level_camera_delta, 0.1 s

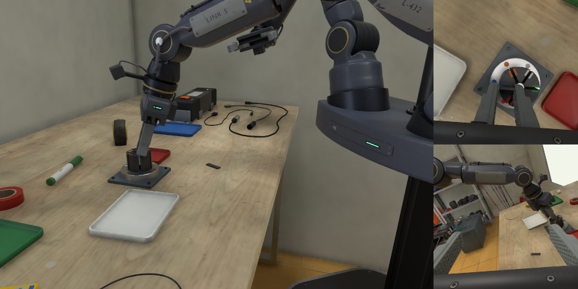R 96 38 997, -30 7 -95, -90 30 31, 110. L -157 243 671, -30 95 -3, -23 -4 97, 19. Camera 319, 0 33 94, 100 -1 0

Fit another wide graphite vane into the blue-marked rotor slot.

R500500500500500500500 L498504499507501483497
